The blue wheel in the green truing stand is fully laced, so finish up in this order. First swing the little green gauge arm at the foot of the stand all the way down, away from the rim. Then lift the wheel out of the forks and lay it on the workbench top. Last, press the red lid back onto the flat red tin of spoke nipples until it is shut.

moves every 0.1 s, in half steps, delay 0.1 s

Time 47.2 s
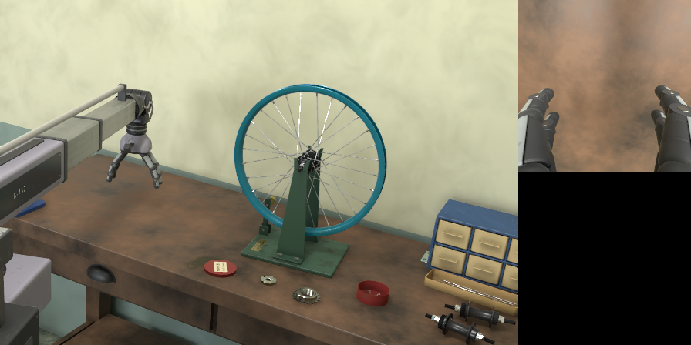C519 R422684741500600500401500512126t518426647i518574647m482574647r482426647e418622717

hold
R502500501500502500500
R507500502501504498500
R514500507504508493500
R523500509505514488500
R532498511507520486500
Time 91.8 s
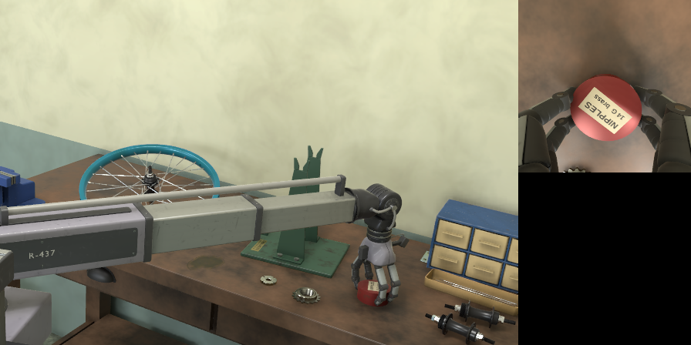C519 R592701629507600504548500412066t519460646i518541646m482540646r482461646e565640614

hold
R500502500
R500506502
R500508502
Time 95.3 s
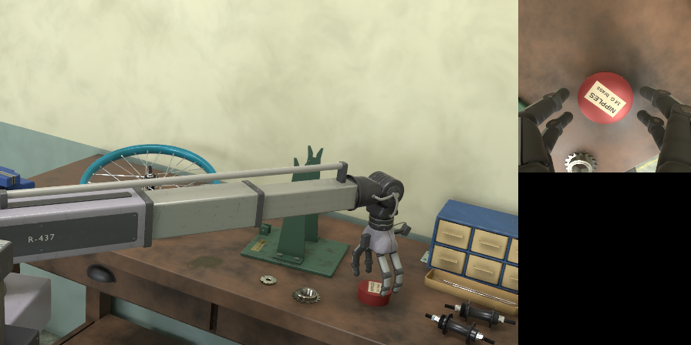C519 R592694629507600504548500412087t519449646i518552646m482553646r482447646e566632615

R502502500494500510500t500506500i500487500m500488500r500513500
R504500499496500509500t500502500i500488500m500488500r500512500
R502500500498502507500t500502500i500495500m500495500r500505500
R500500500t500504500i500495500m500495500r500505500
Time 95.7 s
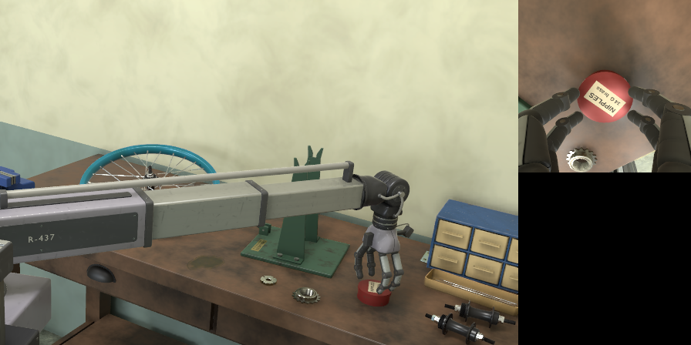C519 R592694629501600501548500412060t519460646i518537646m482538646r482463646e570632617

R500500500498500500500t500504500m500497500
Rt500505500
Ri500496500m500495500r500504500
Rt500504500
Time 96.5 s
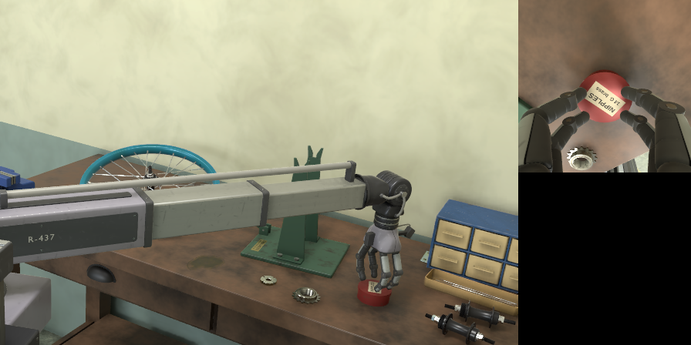C519 R592694629500600500547500412036t519473646i518525646m482525646r482475646e570632617

Rt500498501i500505501m500505501r500496501
hold
Ri500506501m500506501
hold
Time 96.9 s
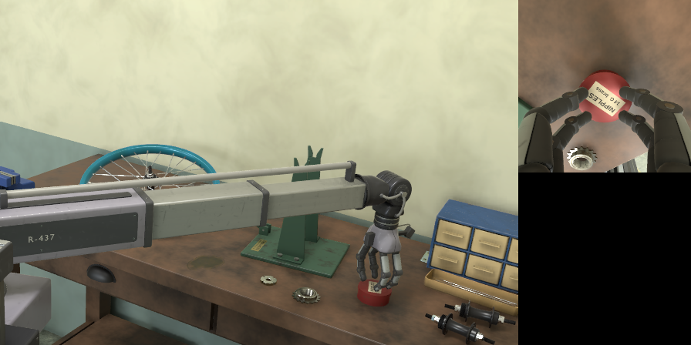C519 R592694629500600500547500412040t519471646i518528646m482528646r482473646e570632617

hold
R500504500r500499500
R500512500e500512500
R500520500e500520500
R500518500e500518500
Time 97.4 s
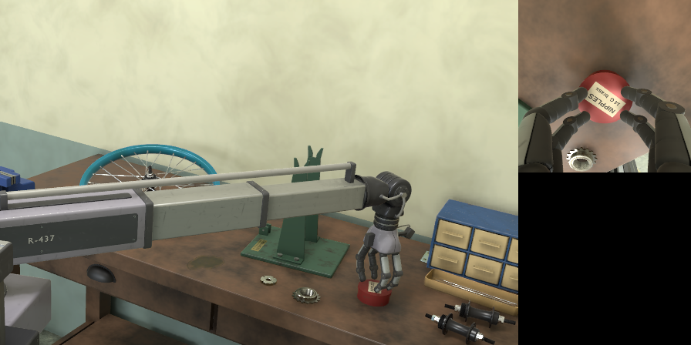C519 R592695629500600500547500412042t519471647i518529646m482529647r482471646e570633617

hold
Ri500499501m500499501r500501501
R505508503t500506499i500492499m500492499r500508499
Rt500511498i500485497m500485497r500515497
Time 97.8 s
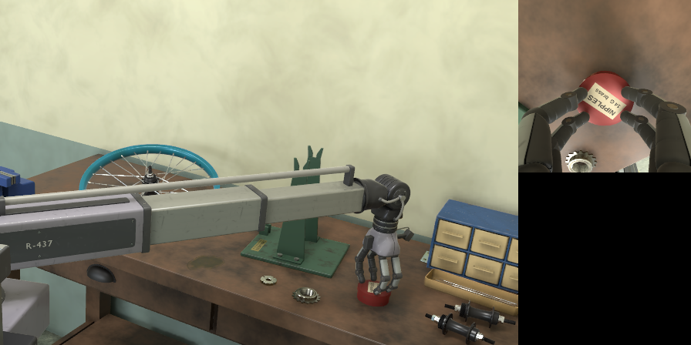C519 R592696629500600500547500412042t519471646i518529645m482529645r482471645e571635617

Rt500513497i500481496m500481496r500519496
hold
Rt500509499
Rt500502501i500499500m500498500r500501500
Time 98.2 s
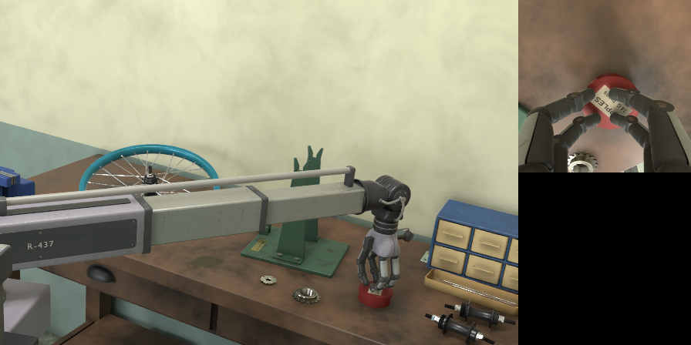C519 R593697629500600501548501412011t518484642i518511642m482512642r482489642e571636617

Rt500497503i500504502m500503502r500496502
Rt500493503i500508503m500508503r500492503
R502496500t500491503i500511503m500511503r500489503
R502488500t500490503i500511503m500511503r500489503e500486502
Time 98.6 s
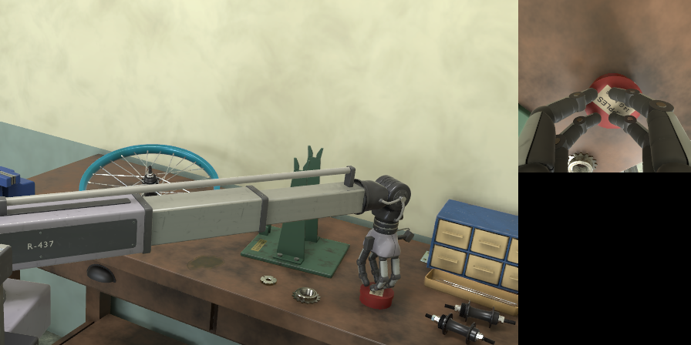C519 R593697629500600500547500412017t518482643i518515643m482515643r482485643e571635617

R502480501t500491503i500510503m500510503r500490503e500478502
R500482500500500500500t500495502i500507502m500507502r500493502e500482500
Rt500496501i500506501m500507501r500493501
hold
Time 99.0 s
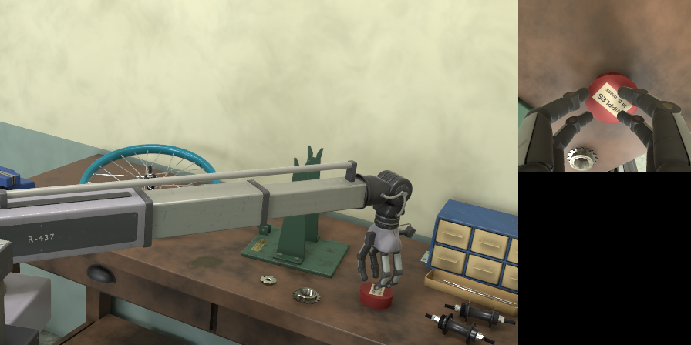C519 R593694629500600500547500412036t518473646i518525646m482526646r482475646e571632617

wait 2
Ri500501500
Rt500494500i500506500m500505500r500495500
R501500496t500489500i500512500m500511500r500489500
R502500491t500485500i500516500m500515500r500485500
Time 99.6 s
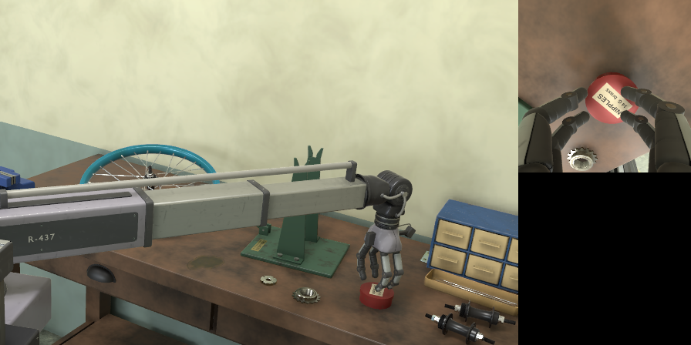C519 R593694629500600500547500412044t518470646i518530646m482530646r482470646e571632617

R501500487500502500500t500484500i500517500m500517500r500483500
R500500485
R501500487500502500500m500507500
R502500493m500502500
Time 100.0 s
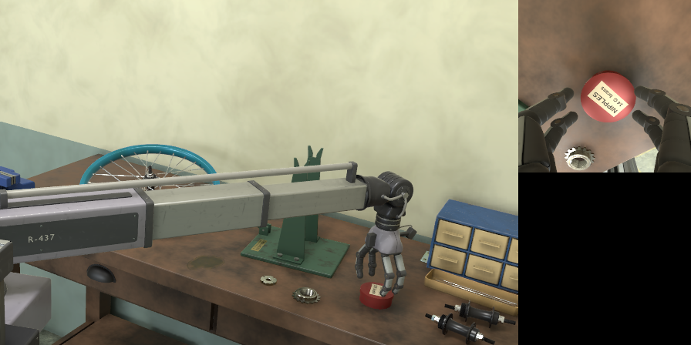C519 R593694626500600500547500411083t518450646i518549647m482549646r482451646e571632615

R501500498t500497500i500504500m500504500r500496500
Rt500497500m500503500
hold
Ri500501500
hold
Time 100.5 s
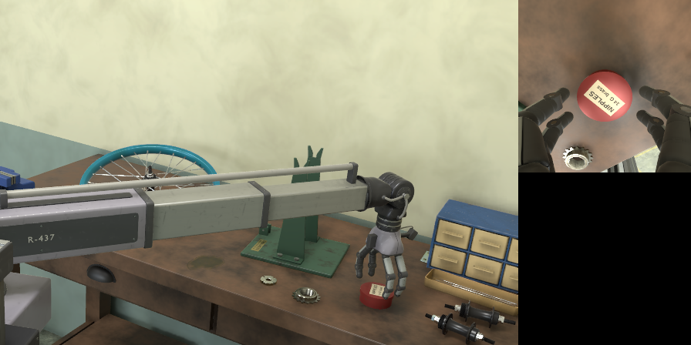C519 R593694626500600500546500411090t518447646i518553647m482553646r482447646e571632614

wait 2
R500504500
R500514500e500514500
R500526500e500526500
R500530500e500530500
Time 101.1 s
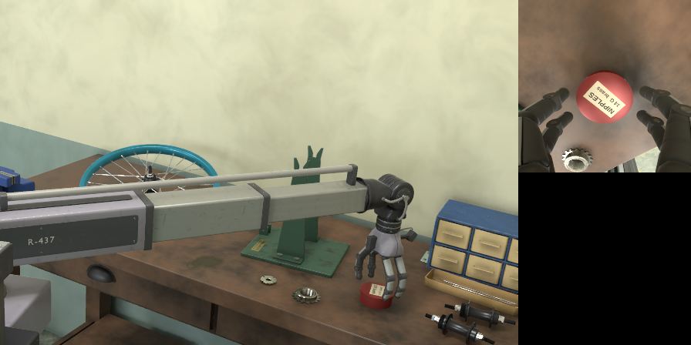C519 R593696626500600500546500411090t518447646i518553647m482553646r482447646e571633614

R500520500e500520500
hold
hold
Rt500501500i500499500m500499500r500501500
Rt500507500i500494500m500493500r500507500
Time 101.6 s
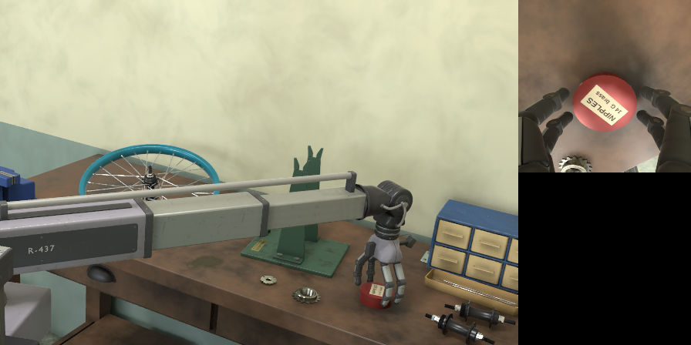C519 R593699626500600500546500411090t518447646i518553647m482553646r482447646e571638614

Rt500512500i500488500m500488500r500512500
Ri500488500m500488500r500512500
Rt500502500i500488500m500494500r500512500
Rt500497500i500496500m500495500r500504500
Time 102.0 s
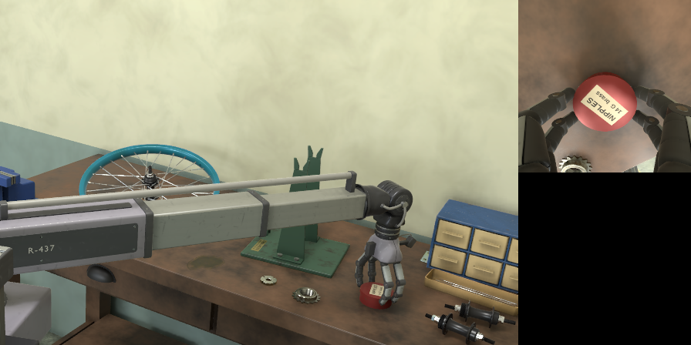C519 R593699626500600500546500411074t519455647i518545647m482545647r482456647e571638614

Rt500503500i500490499m500488499r500510499
Rt500509499i500484498m500482498r500517498
Rt500510500
Rm500485499r500518498
hold
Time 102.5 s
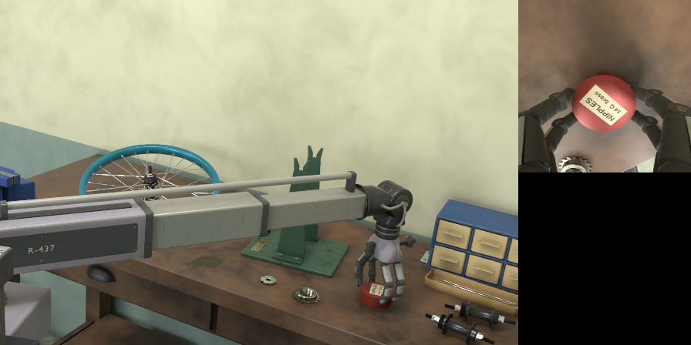C519 R593699626500600500546500411073t519454646i518543646m482543646r482455646e571638614

hold
Rm500484499
R500496500
R500492500
R500492500
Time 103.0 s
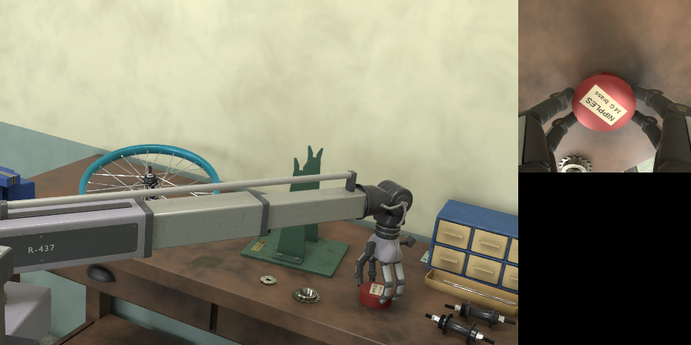C519 R593699626500600500546500411072t519454647i518543646m482543646r482456646e571637614

R500496500
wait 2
R500500500
R500504500
R500508500
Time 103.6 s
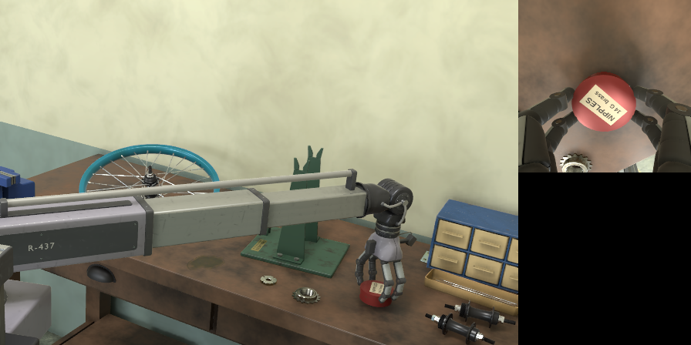C519 R593698626500600500546500411072t519454647i518543646m482543646r482456646e571636614

R500508500
hold
hold
hold
Rt500507500i500488500m500487499r500515499
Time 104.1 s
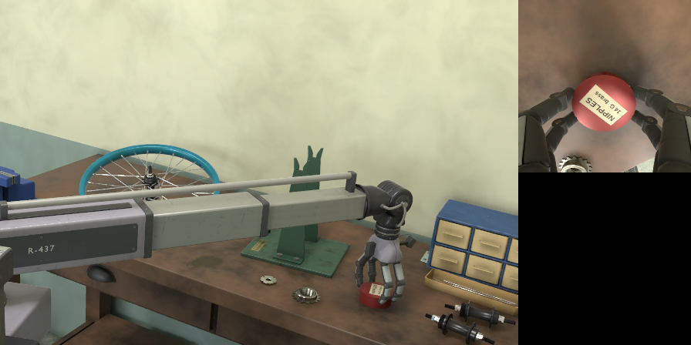C519 R593699626500600500546500411072t519454647i518543646m482543646r482456646e571638614

Rt500503500i500495500m500494500r500506500
Rt500499500i500501500m500501500r500499500
Rt500499500m500501500r500499500
Rt500498500i500501500m500501500r500499500
Rt500498500i500502500m500502500r500498500
Rt500496500i500505500m500505500r500495500
Rt500491500i500511500m500511500r500490500
Rt500493500
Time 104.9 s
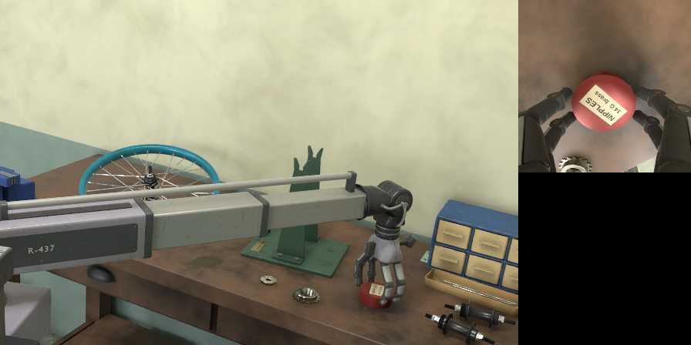C519 R593699626500600500546500411082t519450647i518548647m482548647r482450647e571638614

Rr500495500
hold
hold
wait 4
R500496500
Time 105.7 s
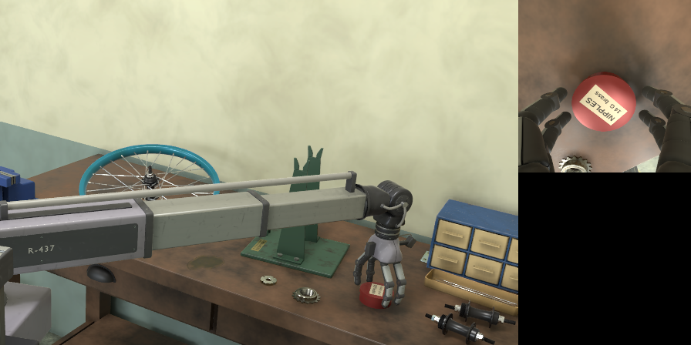C519 R593699626500600500546500411096t519444647i518556647m482556647r482444647e571638614

R500486500e500486500
R500472500e500472500
R500456500e500462500
R500444500e500456500
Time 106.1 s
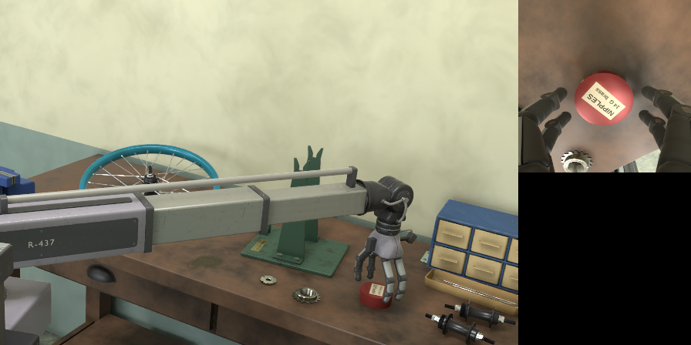C519 R593695626500600500546500411096t519444647i518556647m482556647r482444647e571635614

R500440500e500452500
R500440500e500454500
R500442500e500454500
R500442500e500454500
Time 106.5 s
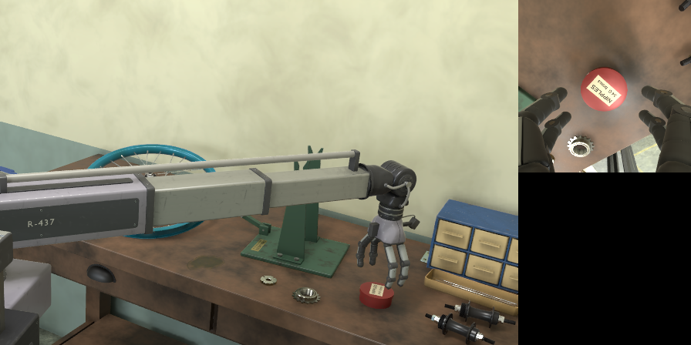C519 R593685626500600500546500411096t519444647i518556647m482556647r482444647e571625614

R500448500e500454500
R500462500e500462500
hold
hold
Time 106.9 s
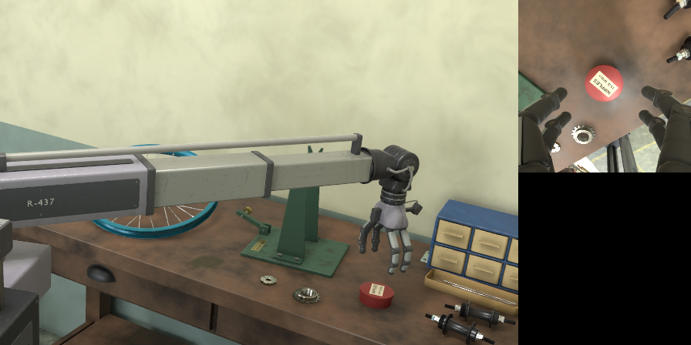C519 R593676626500600500546500411096t519444647i518556647m482556647r482444647e571615614

hold
hold
hold
hold
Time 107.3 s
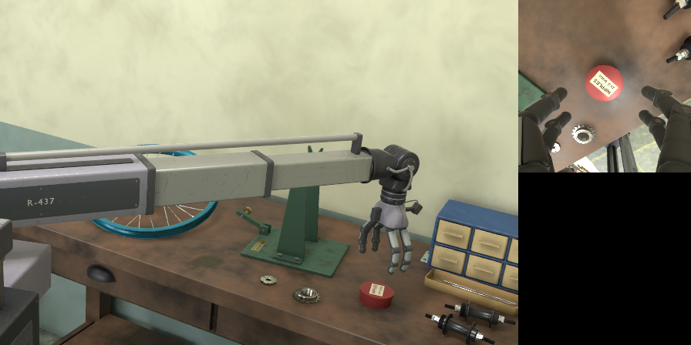C519 R593677626500600500546500411096t519444647i518556647m482556647r482444647e571615614

hold
hold
hold
hold
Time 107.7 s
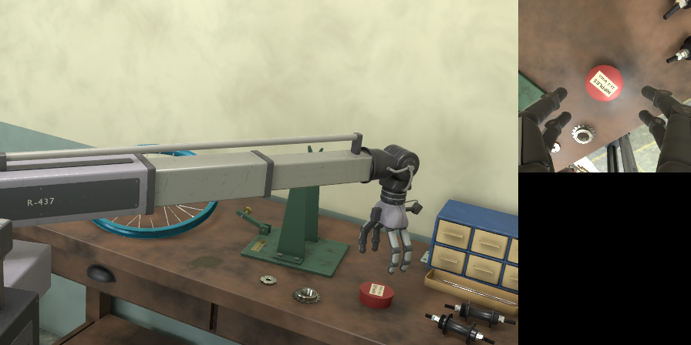C519 R593677626500600500546500411096t519444647i518556647m482556647r482444647e571615614

hold
hold
hold
hold
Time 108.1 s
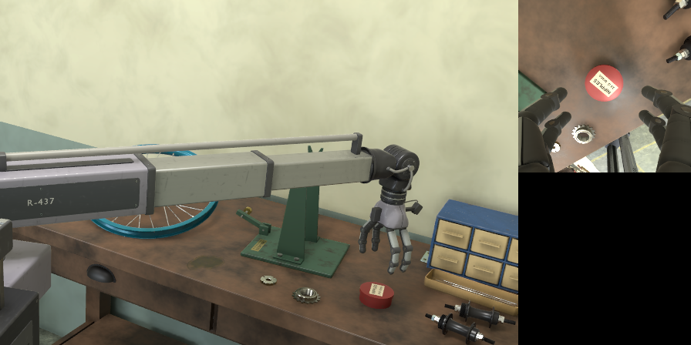C519 R593677626500600500546500411096t519444647i518556647m482556647r482444647e571615614

done
